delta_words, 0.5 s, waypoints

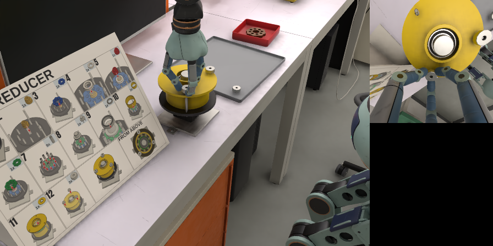R 3 516 806, 0 100 0, 97 0 -24, 19, tips 0 -17 147, 15 8 146, -16 9 146. Base. Camera 657, 0 61 79, 100 0 0

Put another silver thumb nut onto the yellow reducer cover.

R away 1 cw 35 close 16t500511495i487491493m512491493
